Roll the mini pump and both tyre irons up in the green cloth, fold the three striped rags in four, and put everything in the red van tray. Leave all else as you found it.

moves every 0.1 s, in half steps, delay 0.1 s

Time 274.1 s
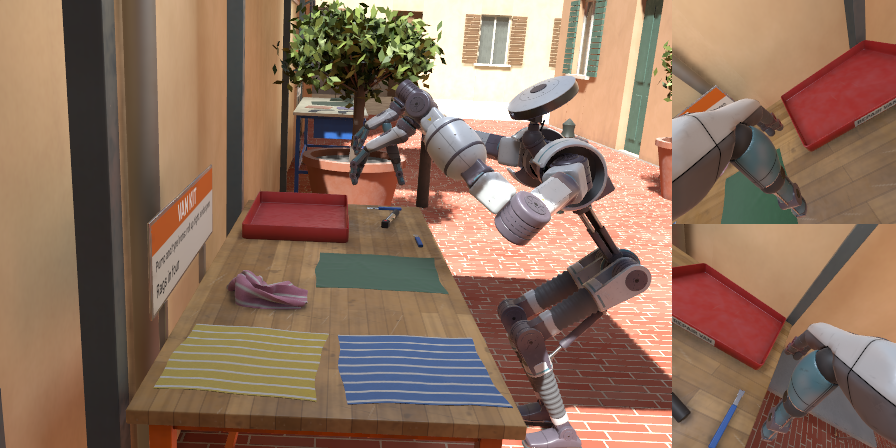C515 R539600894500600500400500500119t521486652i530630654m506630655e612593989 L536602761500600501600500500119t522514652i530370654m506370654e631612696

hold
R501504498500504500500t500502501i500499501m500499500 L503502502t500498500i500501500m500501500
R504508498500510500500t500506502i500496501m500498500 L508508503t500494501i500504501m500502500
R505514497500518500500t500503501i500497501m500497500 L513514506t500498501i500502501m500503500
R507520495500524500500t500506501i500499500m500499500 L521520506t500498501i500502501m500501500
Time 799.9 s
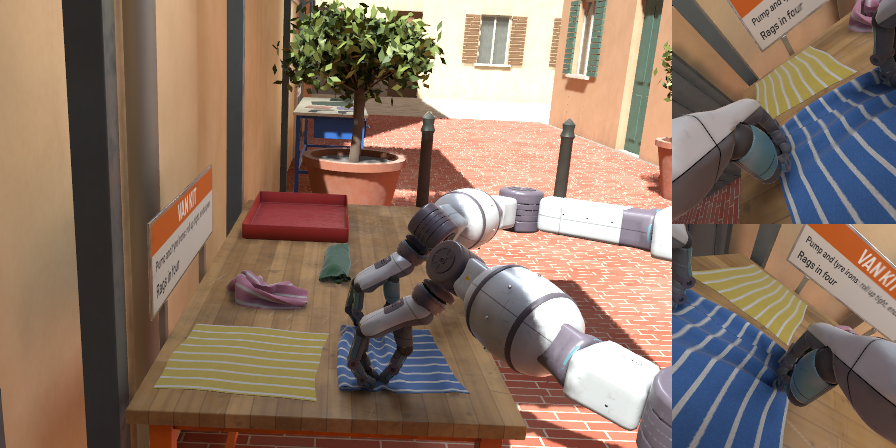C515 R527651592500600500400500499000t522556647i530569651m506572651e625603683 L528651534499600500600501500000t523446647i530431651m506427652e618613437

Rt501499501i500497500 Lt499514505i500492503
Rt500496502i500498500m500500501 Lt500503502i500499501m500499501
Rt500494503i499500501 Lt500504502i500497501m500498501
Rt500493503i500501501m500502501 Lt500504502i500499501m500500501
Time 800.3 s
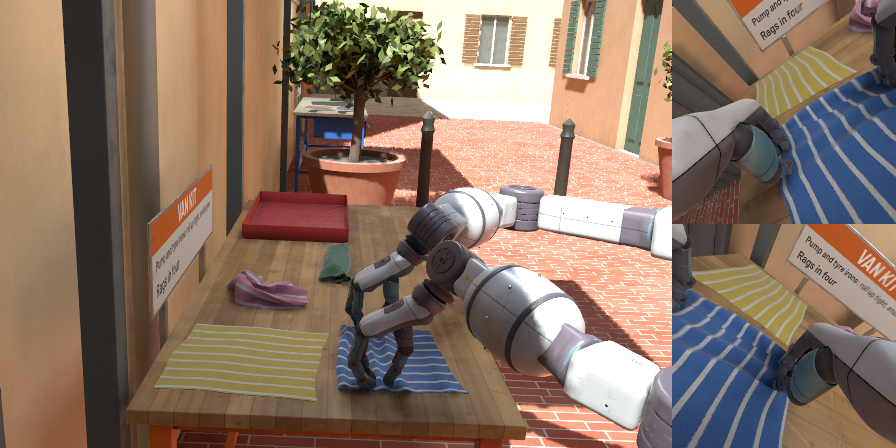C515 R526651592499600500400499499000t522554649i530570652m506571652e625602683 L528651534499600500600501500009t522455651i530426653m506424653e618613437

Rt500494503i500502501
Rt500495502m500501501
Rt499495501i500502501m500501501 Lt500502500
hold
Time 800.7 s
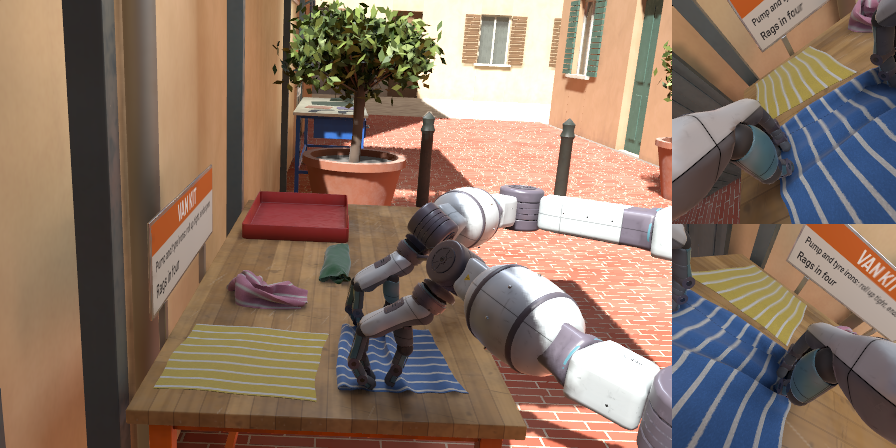C515 R527650592499600500400499499004t522548652i530572654m506573654e625602683 L528650534499600500600501500015t521459653i530424655m506424655e618613437

Rt500496501 Lt500502500
Ri500501500
hold
Rt500497501 Lt500502500i500499500m500499500
Ri500502500
R503500500t499496501m500501500 L500500500t500502500i500499500
Rt499492501i500506501m500505501 L502498501t500505500i500497500m500497500
R503498500t500495501i500502501m500502501 L503494500t500503500i500499500m500499500
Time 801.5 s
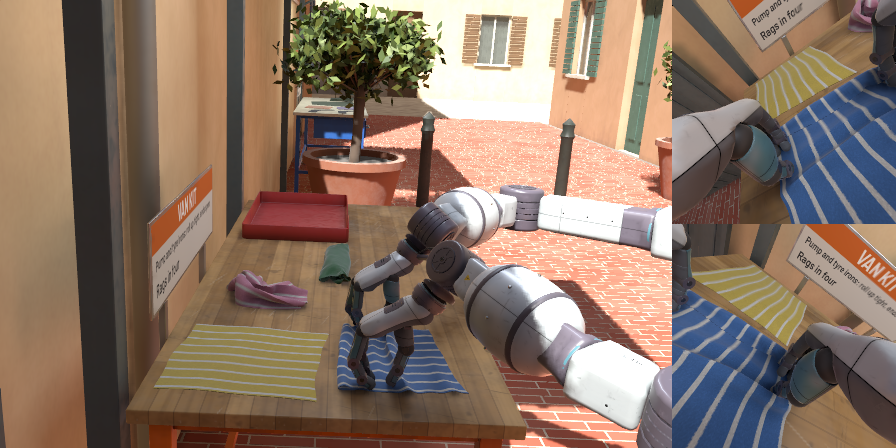C515 R527650592500600500400500499010t522544652i530574654m506574654e625602683 L528651534499600500600501500019t521462653i530423655m506423655e618613437

R503496500t500493501i500504501m500504501 L503494500t500504500i500496500m500496500
R503494500499500502500t500496501i500501500m500501500 L503494500499500502500t501500500i500498500m500498500
R502494501t500493501i500504500m500504500 L503494500t500503500i500495500m500495500
R503494502t501500500i500499500m500500499 L503494500t500501500i500499500m500499500
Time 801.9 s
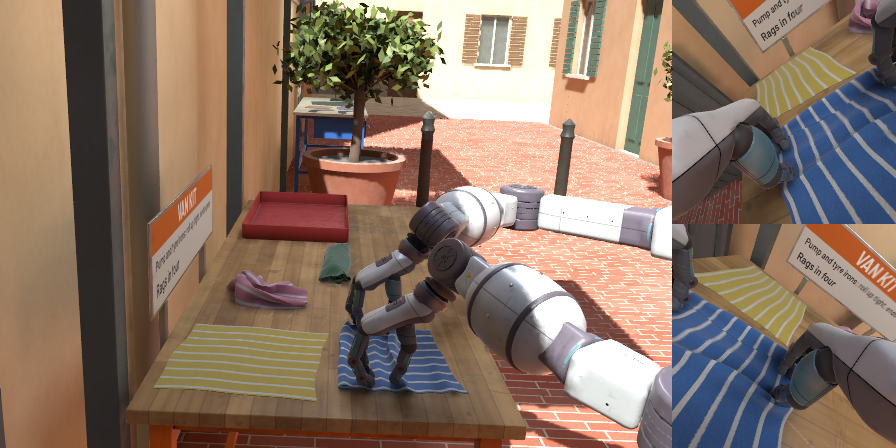C515 R527649592499600500400499499021t521537654i530578655m506578655e625602684 L529649534499600500600501500026t521466653i530419655m506419655e618612437

R503494500t500498500i500502500m500503500 L503494500t500504500i500496500m500496500
R503494500t500502500i500500499m500501500 L503494500t500501500i500499500m500499500
R503494500t500498499i500504499m500504500 Lt500504500i500496500m500496500
Rt500494499i500507500m500506500 L500498500t500504500i500496500m500496500
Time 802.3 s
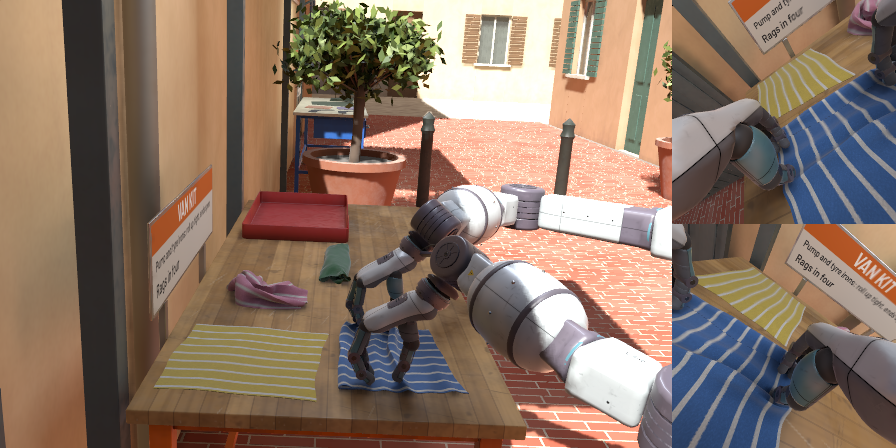C515 R528648592499600500400499499024t521535654i530580654m506581655e626602684 L530648534499600500600501500032t521468653i530416655m506416655e618612436

R501498498t500492500i500508501m500507500 L500498500
hold
Ri500502500
Rt500499500
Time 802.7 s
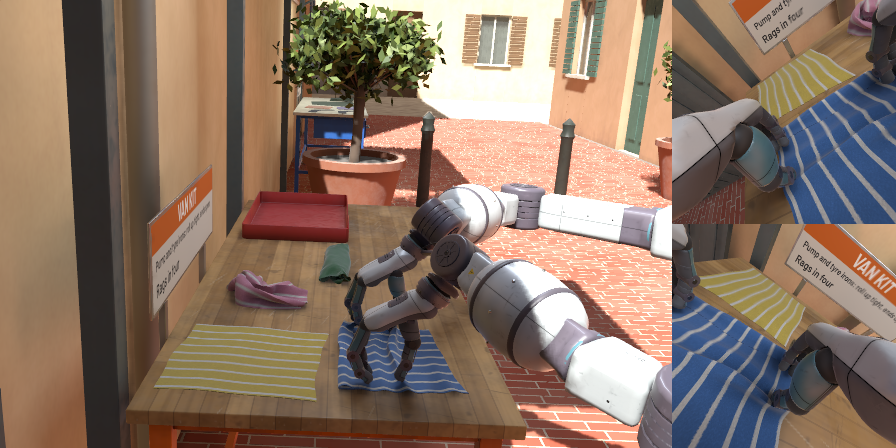C515 R528648592499600500400499499040t521528654i530588655m506588654e626601684 L530648534499600500600501500040t521472653i530412655m506412655e618612436

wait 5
L500502500
R502504501 L502504501
R502506501 L502506501e502494494
R503508502 L500508500e502496494
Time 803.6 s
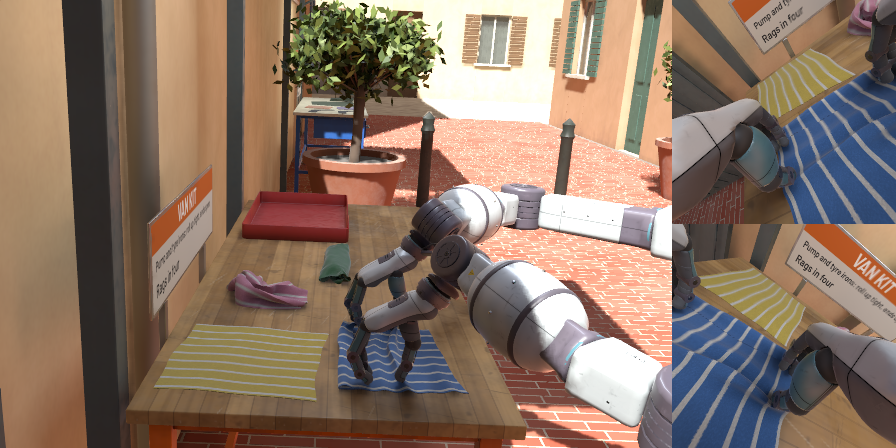C515 R528648592499600500400499499040t521528653i530588655m506588655e626602685 L530649534499600500600501500040t521472653i530412655m506412655e618611436

R503510502 L500508500
R502510504 L502510501
R500508503 L502508501
R500504503 L500506500
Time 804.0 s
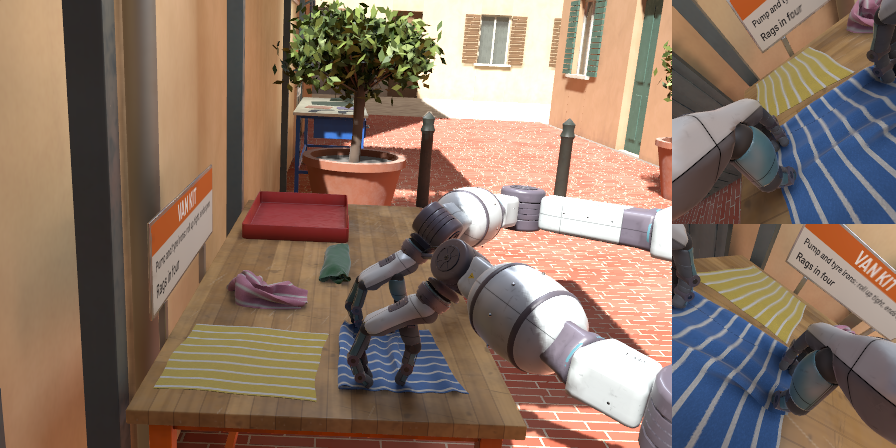C515 R529650593499600500400499499040t521528653i530588655m506588655e626603685 L530650534499600500600501500040t521472653i530412655m506412655e618612436

R502502501
hold
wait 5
L497502500
hold
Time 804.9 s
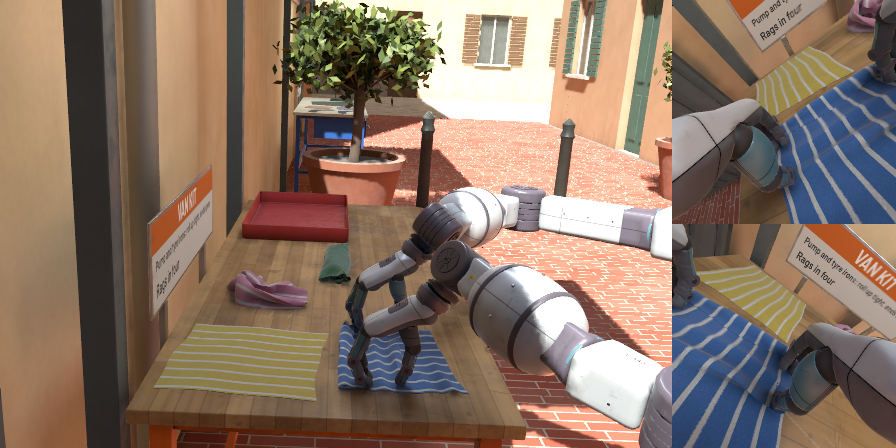C515 R529650593499600500400499499040t521528653i530588655m506588654e626603685 L530651534499600500600501500040t521472653i530412655m506412655e618612436

L500502500
hold
Rt500501500i500498500m500498500 Lt500498500i500502500m500502500
Rt500503500m500499500 Lt500496500
R497502500t500505499i500497499m500498499 L497502500t501494499i500503499
Rt500505499i500497499 Li500503499m500501499
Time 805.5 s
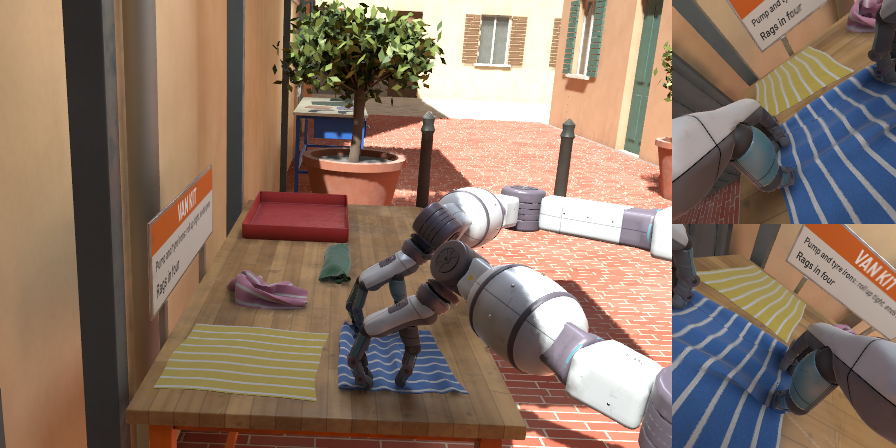C515 R529650593499600500400499499037t521530653i530586655m506587654e626603685 L530651534499600500600501500036t521470653i530414655m506414655e618612436

Lt500496500
Rm500499500 Lt500498500m500501500
Rt500502500
Lt500498499i500501500m500501500
Lt500498500
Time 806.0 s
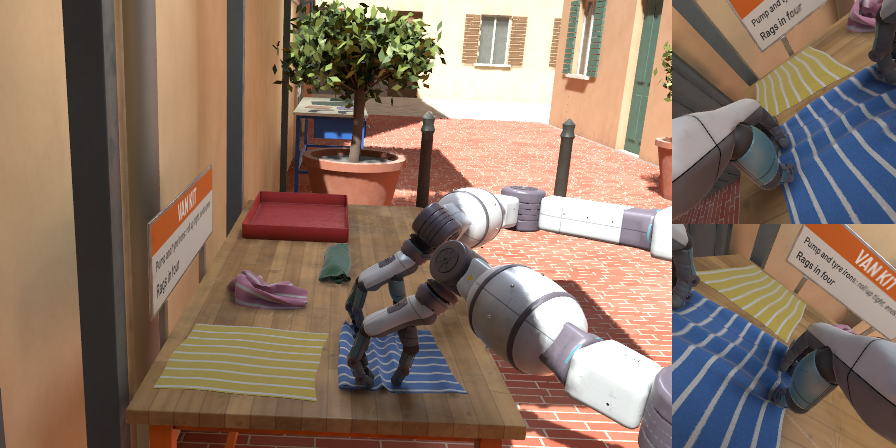C515 R529650593499600500400499499029t522534652i530584654m506585654e626603685 L530651534499600500600501500029t522465652i530417654m506415654e618612436

Rt500501500i500499500m500499500 Lm500501500
L498500499
Rt500501500 Lt500499500i500501500m500501500
Ri500499500 Lt500499500m500501500
Rt500501500
Rm500499500 Lt500499500i500501500m500501500
R497500500t500501500 Lt500498500
Ri500499500 Li500501500m500501500
Rt500501500 Li500501500
